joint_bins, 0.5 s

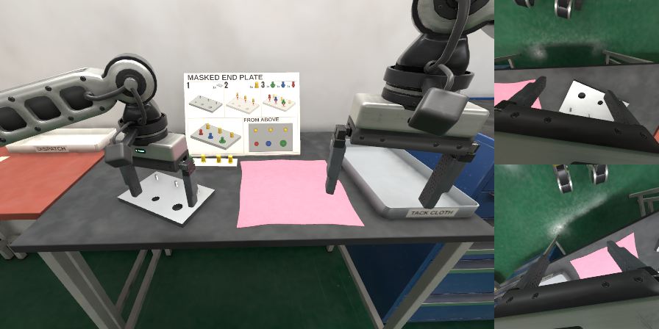R joints 118 31 -92 102 -64 97 -108, 392 -95 1031, 0 0 -100, 0 100 0, 110. L joints 96 60 -80 112 -82 103 -126, 398 254 949, 0 0 -100, 0 100 0, 110. Torso joints 318. Base. Camera 127 22 1213, 83 20 -53, 24 -97 0

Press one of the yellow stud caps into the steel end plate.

129 128 128 129 128 128 129 255 128 129 128 129 128 128 129 255 128 219 127 121
